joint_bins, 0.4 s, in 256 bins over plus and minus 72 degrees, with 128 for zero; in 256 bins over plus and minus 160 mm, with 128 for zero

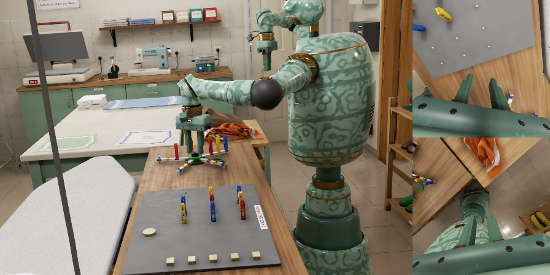R joints 132 45 -91 130 -92 113 -132, 299 -159 328, 0 0 -100, 0 -100 0, 21. L joints 122 95 -118 115 122 -109 -39, 341 483 145, 1 0 -100, 100 -8 1, 33. Torso joints 368. Base. Camera -371 1798 598, 44 -86 -27, -90 -44 -7

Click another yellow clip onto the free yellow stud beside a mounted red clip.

128 128 128 128 128 128 128 49 132 157 134 121 127 112 140 77 128 128 128 128
